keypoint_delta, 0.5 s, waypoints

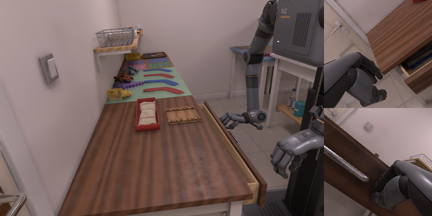R 291 617 1039, -76 65 -6, -64 -76 -5, 0, tips 17 38 123, 24 49 124, 6 46 122, -13 51 121. L 338 449 505, -9 100 -1, 99 9 8, 25, tips 17 -26 123, 25 -67 124, 6 -68 125, -14 -68 121. Base. Camera 1325, -3 41 91, 100 8 0

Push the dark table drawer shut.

R461506499496496499497496499t501504498i500500500m500505502r500500499 L498500500501501501501501501t500500500i500500500m500500500r500500500 B500500500
